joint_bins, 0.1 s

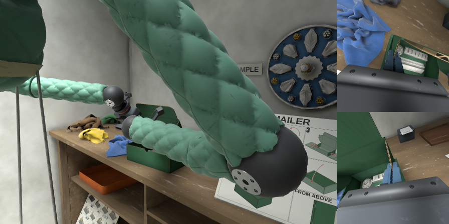R joints -2 42 -39 120 -42 -79 93, 600 -334 139, 81 -49 -32, -54 -84 -8, 2. L joints 55 21 -92 104 15 -67 78, 694 -145 144, 61 -27 -74, -33 -94 7, 2. Torso joints 936. Base. Camera -294 -523 379, 96 23 -15, 23 -97 1

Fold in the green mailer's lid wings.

128 128 128 128 128 128 128 0 129 132 129 138 130 123 127 98 128 128 128 128
